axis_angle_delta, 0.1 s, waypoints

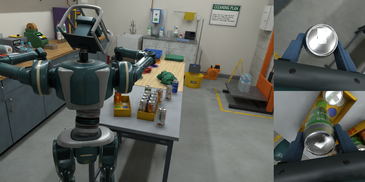R 537 -249 1095, 0 0 -100, 63 -77 0, 57. L 537 302 1132, 58 8 -81, 14 -99 0, 56. Base. Camera -1071 -16 1659, 90 -22 -39, -21 -98 7

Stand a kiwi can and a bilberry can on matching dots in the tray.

right position: 0.3 -0.6 -5.2; rotation: -0.38 -0.30 -0.88 0.4; gripper: 4.7
left position: 0.0 0.0 0.1; rotation: -0.96 0.03 -0.27 0.6; gripper: 4.7
base: 0.0 0.0 0.0
